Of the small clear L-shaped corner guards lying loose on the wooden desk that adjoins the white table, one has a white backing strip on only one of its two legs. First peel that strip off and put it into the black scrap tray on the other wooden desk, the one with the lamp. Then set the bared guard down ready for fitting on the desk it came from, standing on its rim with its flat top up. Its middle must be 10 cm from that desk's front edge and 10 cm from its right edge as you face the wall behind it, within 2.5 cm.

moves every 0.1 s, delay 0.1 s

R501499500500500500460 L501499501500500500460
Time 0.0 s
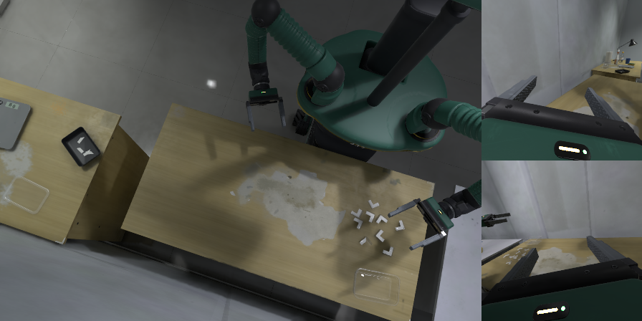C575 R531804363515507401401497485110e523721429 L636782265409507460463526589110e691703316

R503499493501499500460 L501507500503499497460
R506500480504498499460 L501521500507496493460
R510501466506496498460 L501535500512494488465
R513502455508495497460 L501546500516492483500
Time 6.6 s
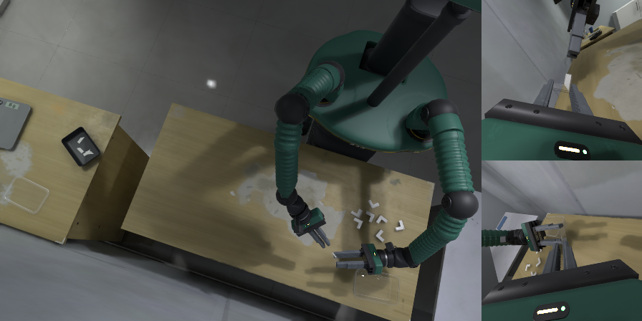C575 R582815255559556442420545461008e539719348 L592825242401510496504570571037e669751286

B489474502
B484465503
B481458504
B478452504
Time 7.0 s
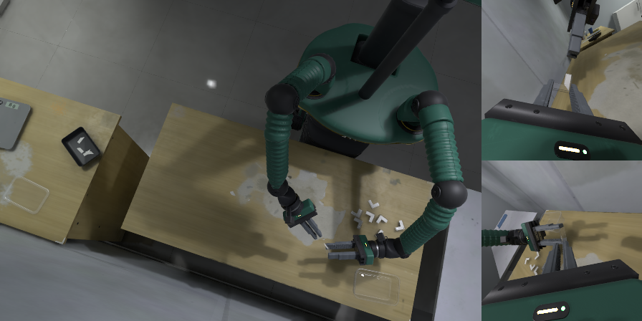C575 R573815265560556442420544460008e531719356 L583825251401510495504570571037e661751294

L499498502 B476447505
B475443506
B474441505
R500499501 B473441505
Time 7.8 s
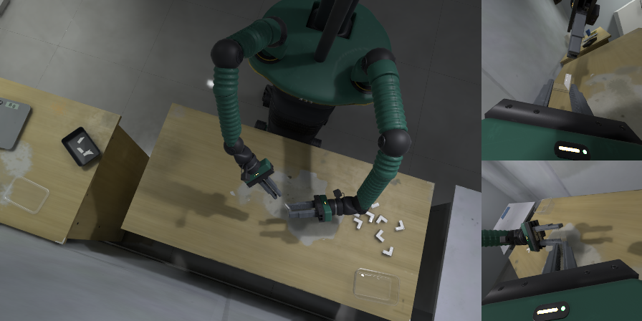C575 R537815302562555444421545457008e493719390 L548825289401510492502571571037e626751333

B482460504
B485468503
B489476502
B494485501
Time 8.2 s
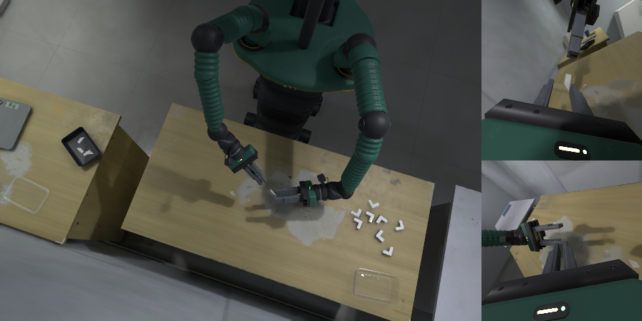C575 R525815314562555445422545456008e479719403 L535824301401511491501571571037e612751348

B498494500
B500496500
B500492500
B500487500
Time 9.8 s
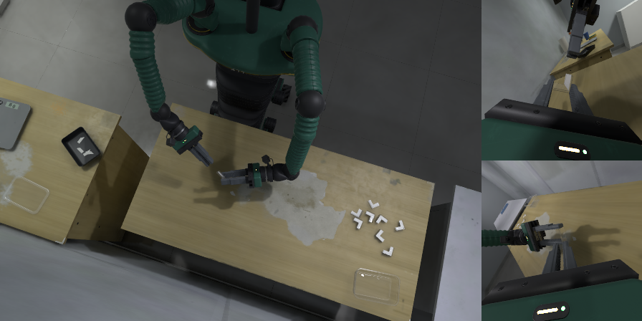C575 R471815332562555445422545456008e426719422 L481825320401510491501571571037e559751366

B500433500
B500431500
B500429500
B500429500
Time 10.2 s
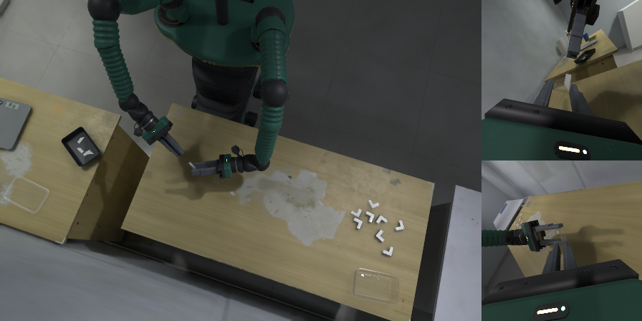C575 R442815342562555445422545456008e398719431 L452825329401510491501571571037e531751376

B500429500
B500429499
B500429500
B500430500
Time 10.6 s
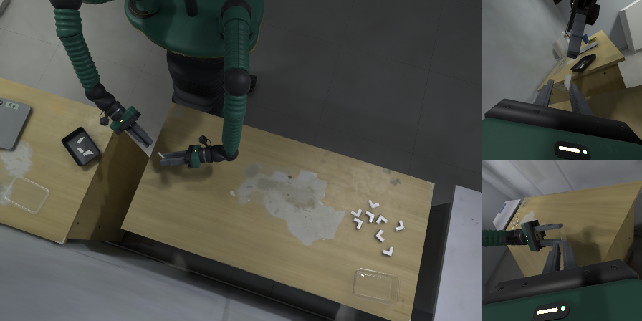C575 R411815352562555445422545456008e367719441 L421825339401510491501571571037e500751385

B500432500
B500434500
B500436500
B500439500
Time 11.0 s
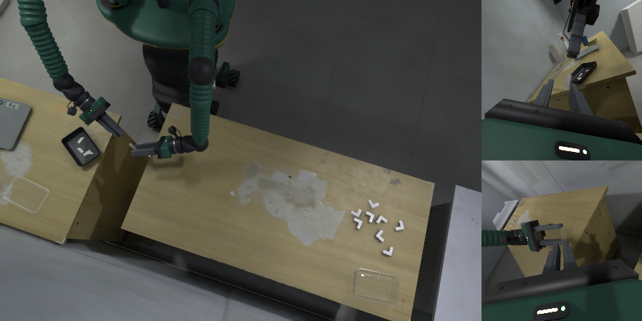C575 R382815361562555445422545456008e338719450 L392825348401510491501571571037e471751395

B500443500
B500446500
B500450500
B500454500
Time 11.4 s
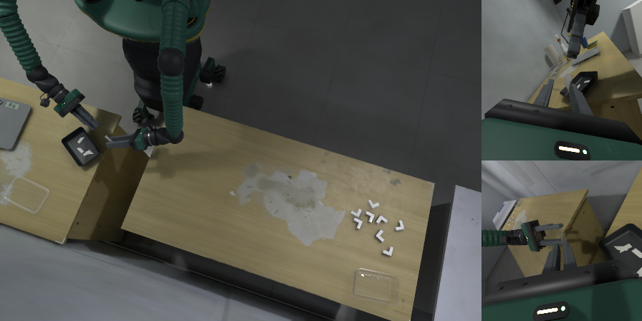C575 R357815369563555445422545456008e313719458 L368825356401510491501571571037e446751403

B500458500
B500463500
B500468500
B500474500
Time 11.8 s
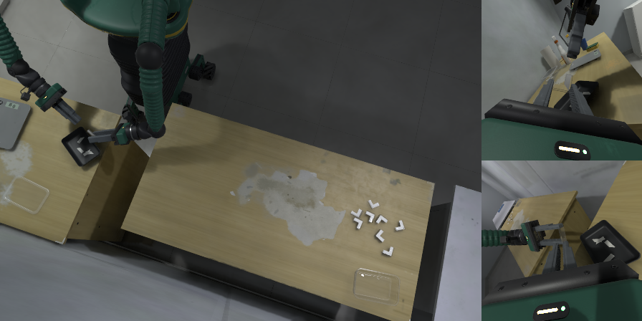C575 R340815374563555445422545456008e294719464 L350825361401511491501571571037e427751409

B500479500
B500484500
B500490500
hold
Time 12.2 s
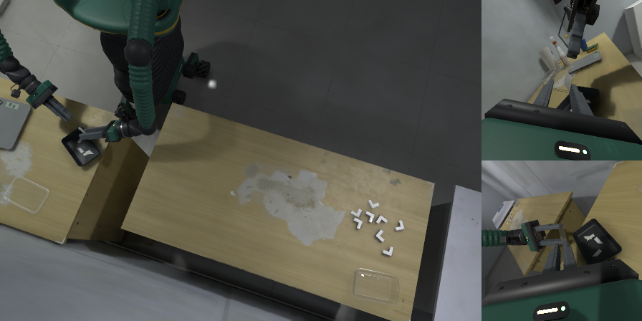C575 R332815377563555445422545456008e285719467 L342825364401511491501571571037e418751412

hold
hold
hold
hold
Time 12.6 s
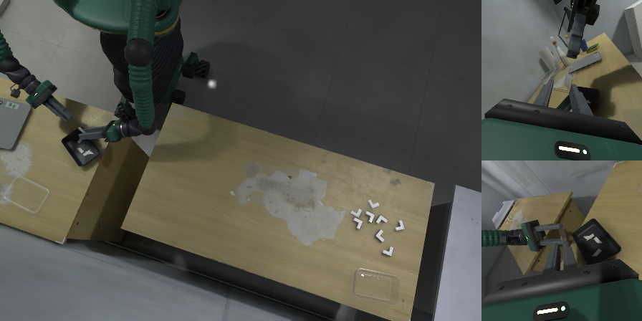C575 R332815377562555445422545456008e284719467 L342825364401510491501571571037e417751412

hold
hold
hold
R499505494 L497502497500500499500
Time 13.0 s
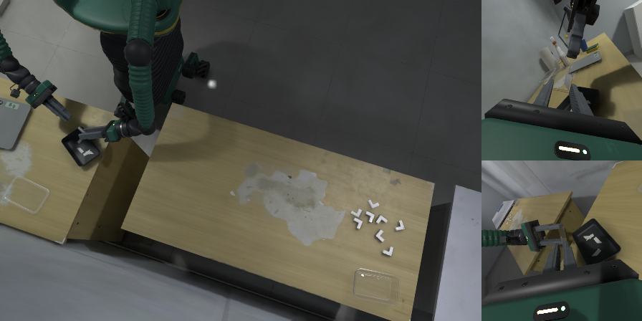C575 R332815377562555445422545456008e284719467 L342825364401510491501571571037e417751412

R498511487501500499500 L493506492501500499500
R498517480501501498500 L489511487502500498500
R497520476501501498500 L487512485502500497500
R497519478501501498500 L489511486
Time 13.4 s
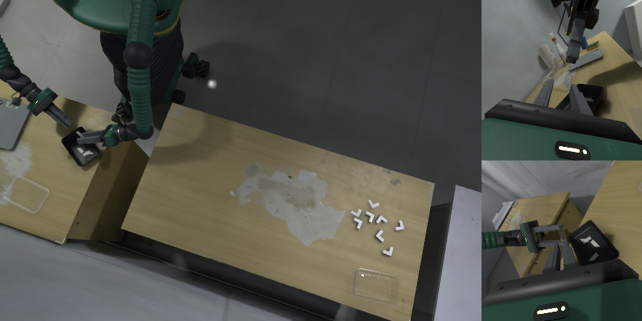C575 R331821370563555445423547457008e284725462 L339828360401513492503569572037e415755411

R497515483501501498500 L491509488500499498500
R498510489 L494505493
R499504493 L497502497501499499500
R499501497 L499500499
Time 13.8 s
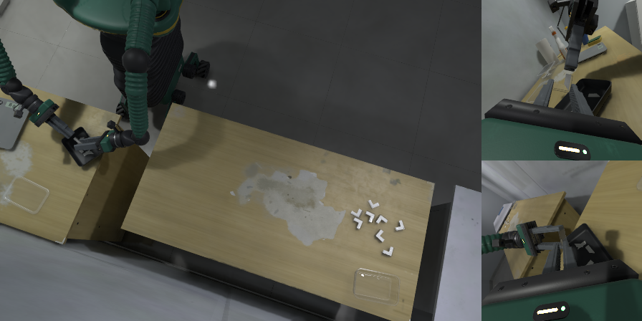C575 R330828363564554446424549458008e286735456 L335833355402515491504568573037e412762411

R500499500
hold
hold
R503501500501500500500
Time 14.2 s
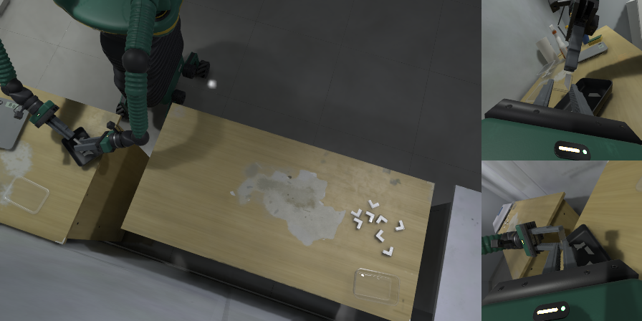C575 R330828362564554446423549458008e286736455 L335833354402516491504568573037e412762411

R506503499
R507504498 L500498501
R505503498
R503501499
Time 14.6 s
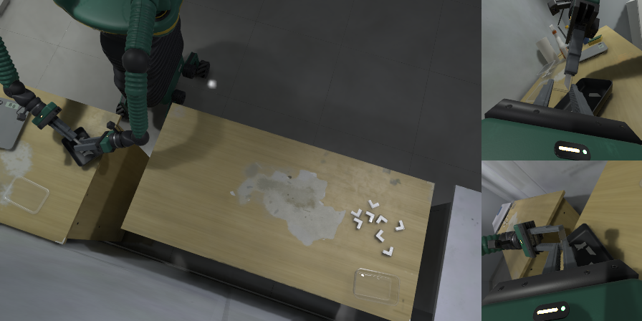C575 R332830361564555446423550459008e287737454 L335833354402516491504568573037e412762411

hold
hold
R501499501500500500492
hold
hold
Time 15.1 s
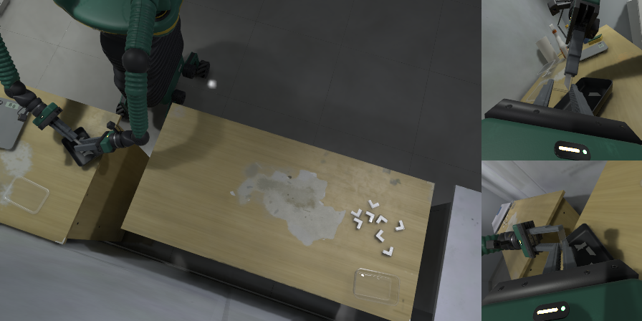C575 R332830361564555446423549459001e287738454 L335833354402516491504568573037e412762411

hold
hold
R500498500
R499499500
R499500500
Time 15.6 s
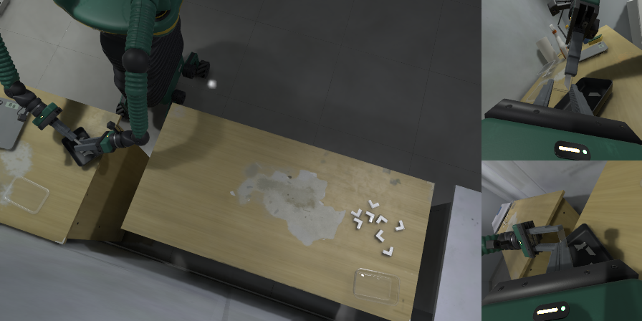C575 R332830361564555446423550459000e287738454 L335833354402516491504568573037e412762411

R499500500
R498499500
R496499500
R496498501
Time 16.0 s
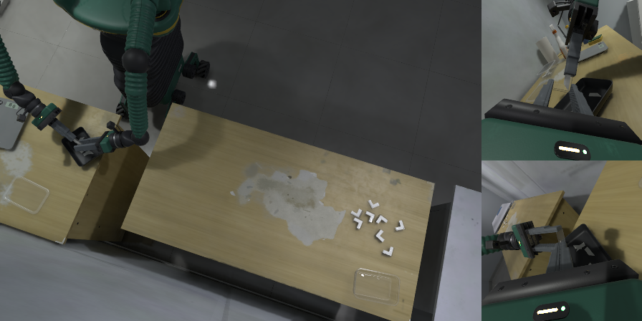C575 R331831361564555446423549459000e287738454 L335833354402516491504568573037e412762411

R494497501
R492497501 L505497502
R491497501 L509496503
R494498501 L507496502
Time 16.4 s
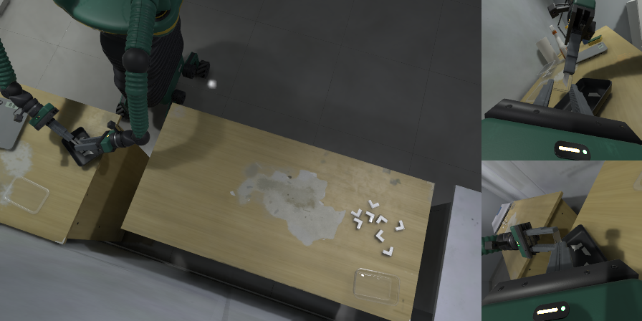C575 R328830361564555446423550459000e287738454 L336832355402516491504568573037e412762411

hold
hold
hold
R501506501 L514499498503495499500
R501514501 L529500494508490498500
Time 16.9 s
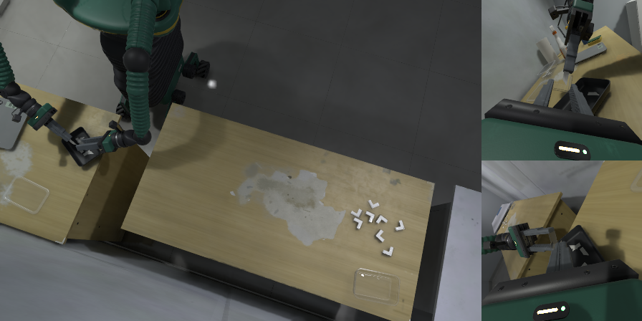C575 R327830360564555446423550459000e286738454 L337832355402516491504568573037e413761411

R502520500 L543500491512485497500e518478502
R502524500 L551501490514482496500e519473504
R502525500 L555502492515481495500e520473505
R502524500 L556502495515481495500e520473507
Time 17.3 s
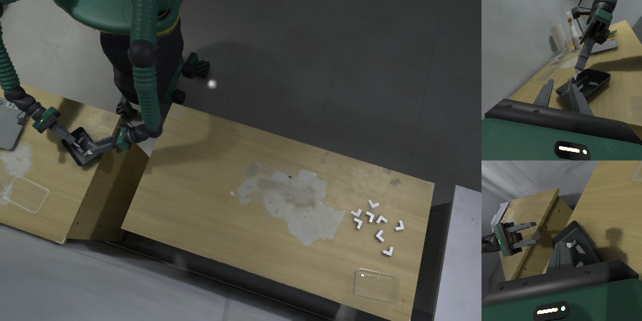C575 R328839360564555447424550459000e286746452 L355833351406523474490555583037e421751412

R501521500 L556502500515481496500e518473509
R501515500499500500520 L556502505515481496500
R500507501 L555502509515481496500
L554502512515482496500
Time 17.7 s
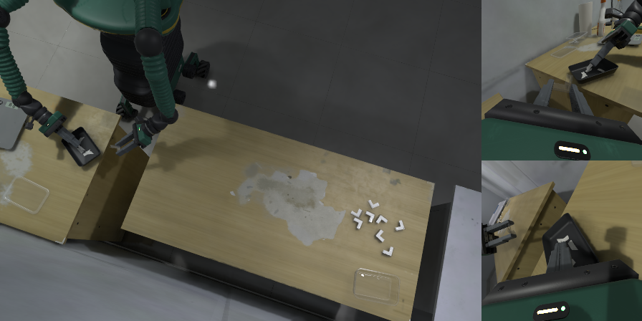C575 R329849360565555447424550458005e286754450 L379835350419536454468537587037e429739416

L554503516515482495500
R500497502 L553503519515482495500
R497489504 L551503523515482496500
R492478507 L549502527514482496500e502478513
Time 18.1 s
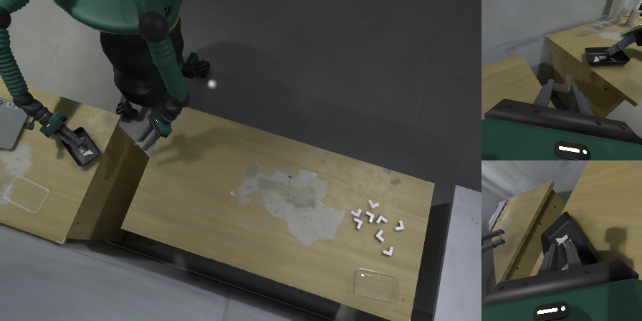C575 R329849360564554446424549458020e286755450 L403836357436553444445520581037e435727422

R489468510 L547502531514483495500
R487463512 L545502533514483495500
R489467511 L544502536514483496500
R492476508 L542503539514483496500
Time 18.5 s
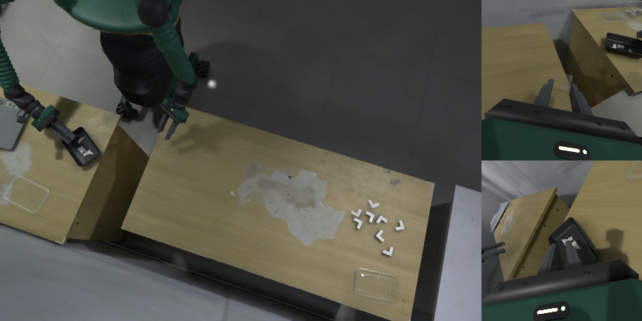C575 R324838363564554446423549459020e283743454 L424838369455568442426508567037e436718429

R496487504 L539503541514483496500
R498495502 L535504541513484496500
L527509529512486496500
L517516512511488497500
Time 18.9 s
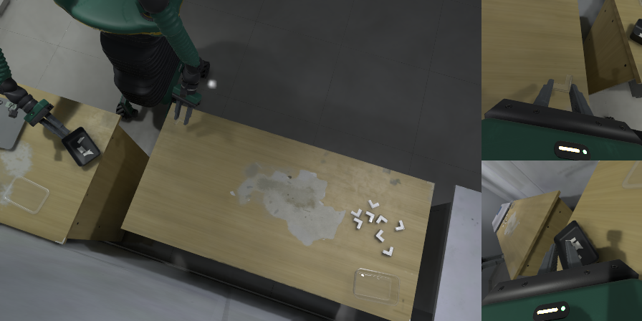C575 R322831365564555446424549459020e282738457 L441840387473581447411501546037e437710435

L503519492507493498500
L493518479
L493517483
L497516494
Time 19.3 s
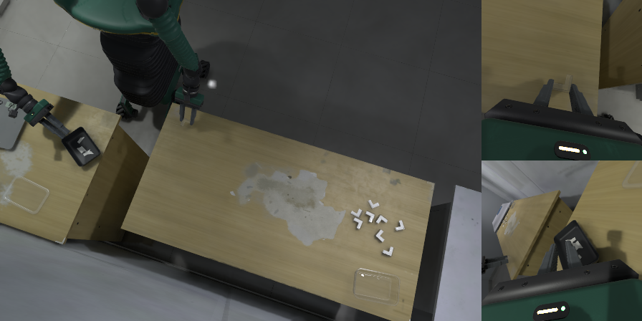C575 R322832365564555446424549459020e282738457 L444848385481587454407499536037e436714431

L499513500
L500509501
L500505501
L500502501500499499513
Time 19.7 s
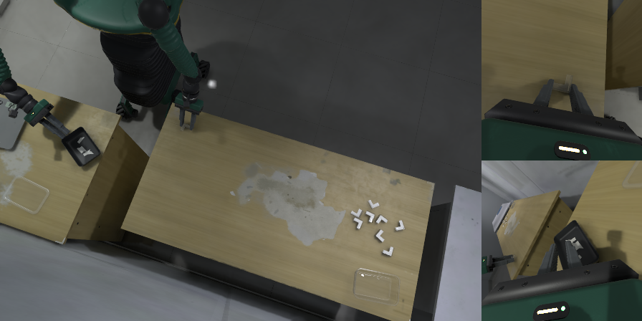C575 R322832365564554446424549459020e282738457 L444854384481587454407499536037e436720427

hold
L499500502500500500500
hold
L500499501
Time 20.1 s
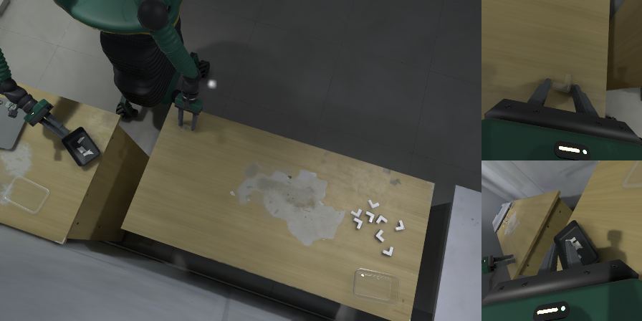C575 R322832365564554446424549458020e282738457 L444855384482587453407500536050e436721426

L500490502
L501480505
L502469507
L503462509
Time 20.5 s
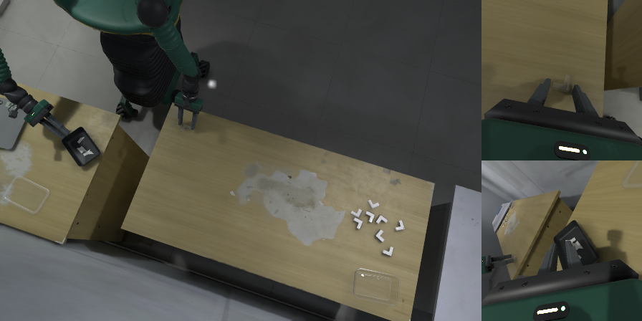C575 R322832365564554446424549459020e282738457 L444851384482587453407500536050e435717429

L503460510
L503462510
L502469508
L502477507
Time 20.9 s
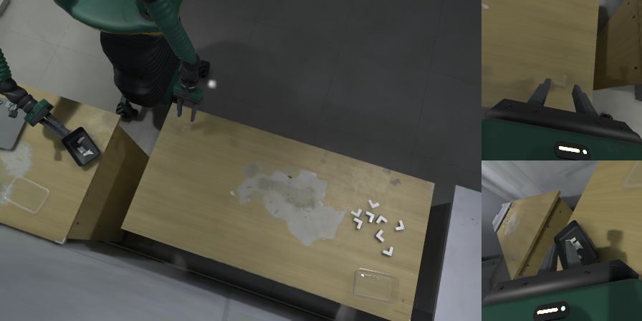C575 R322832365564554446424549458020e282738457 L445835388482586453407500536050e434704440

L501487504
hold
hold
hold
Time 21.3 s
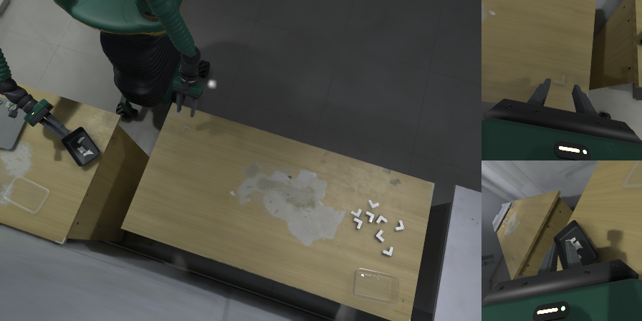C575 R322832365564554446424549458020e282738457 L446829390482587453407500536050e433700445

hold
hold
hold
hold
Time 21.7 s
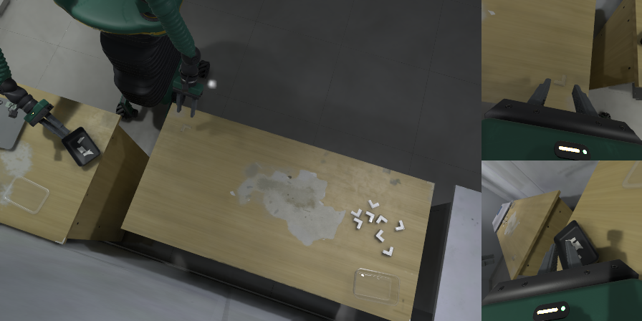C575 R322832365564554446424549459020e282738457 L446829390482587453407500536050e433700445

hold
hold
hold
hold
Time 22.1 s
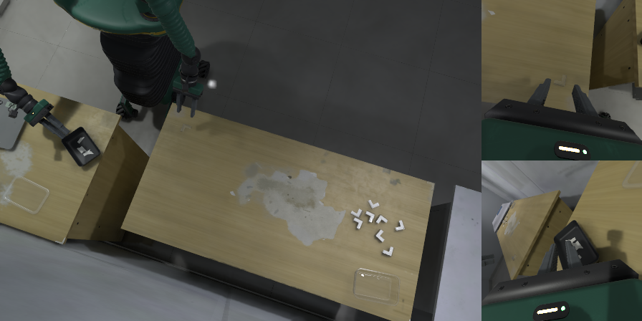C575 R322832365564554446424549459020e282738457 L446830390482587453407500536050e433700445

done
